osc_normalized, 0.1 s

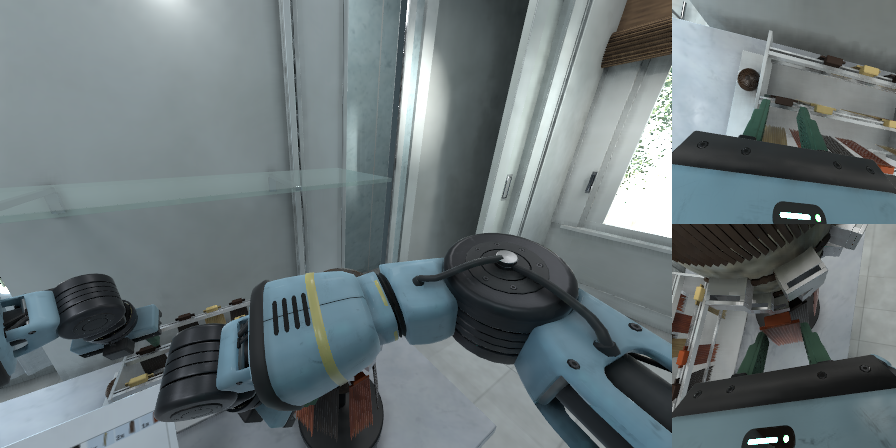R 481 33 206, 43 -42 -80, -69 -72 0, 45. L 609 387 185, 45 20 -87, 41 -91 0, 39. Base. Camera 212 -7 596, 94 -7 -34, -7 -100 0

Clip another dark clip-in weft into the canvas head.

[0.005, -0.013, 0.000, 0.000, 0.000, 0.000, 0.39, 0.007, 0.006, -0.012, 0.000, 0.000, 0.000, 0.29, 0.000, 0.000, 0.000]
